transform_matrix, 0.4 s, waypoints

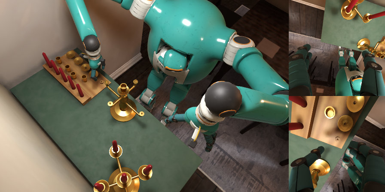R 312 -328 116, -3 0 -100, -96 -29 3, 65, tips 0 -42 145, 12 41 147, -12 41 147. L 489 208 442, 0 0 -100, 0 -100 0, 126, tips 0 75 145, 12 -74 147, -12 -74 147. Base. Camera 746 138 1014, -44 -17 -88, -52 85 10
right matrix: 0.288 -0.957 -0.027 0.312 -0.958 -0.288 -0.004 -0.328 -0.004 0.027 -1.000 0.116; gripper: 0.065; thumb: 0.000 -0.042 0.145; index: 0.012 0.041 0.147; middle: -0.012 0.041 0.147
left matrix: 1.000 0.001 0.003 0.489 0.001 -1.000 -0.002 0.208 0.003 0.002 -1.000 0.442; gripper: 0.126; thumb: 0.000 0.075 0.145; index: 0.012 -0.074 0.147; middle: -0.012 -0.074 0.147
base: 0.000 0.000 0.000

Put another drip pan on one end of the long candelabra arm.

right matrix: 0.445 -0.895 -0.028 0.289 -0.895 -0.445 -0.008 -0.388 -0.005 0.029 -1.000 0.067; index: 0.012 0.041 0.146; middle: -0.012 0.041 0.146
left matrix: 1.000 0.001 0.001 0.489 0.001 -1.000 -0.001 0.208 0.001 0.001 -1.000 0.442
